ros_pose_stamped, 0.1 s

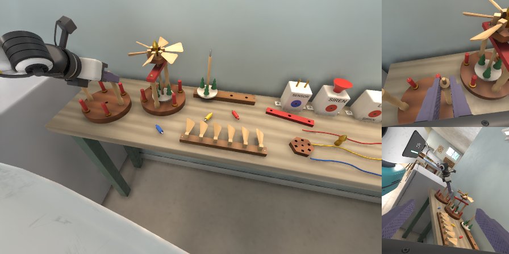R 327 -279 264, 8 99 -7, 90 -4 43, 128. L 490 480 139, 72 16 -67, 21 -98 -1, 19. Base. Head 24 49. Camera 141 32 465, 60 27 -75, 41 -91 0
right_pose: {position: {x: 0.3267, y: -0.2789, z: 0.2639}, orientation: {x: -0.414, y: -0.603, z: -0.590, w: 0.341}}
right_gripper: {position: 0.1280}
left_pose: {position: {x: 0.4901, y: 0.4801, z: 0.1393}, orientation: {x: -0.909, y: -0.097, z: -0.402, w: 0.046}}
left_gripper: {position: 0.0185}
base: {forward: 0.0000, left: 0.0000, turn_left: 0.000}
head: {pan: 0.427, tilt: 0.849}

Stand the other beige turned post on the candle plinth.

left_pose: {position: {x: 0.4902, y: 0.4802, z: 0.1324}, orientation: {x: -0.911, y: -0.099, z: -0.399, w: 0.041}}
left_gripper: {position: 0.0005}
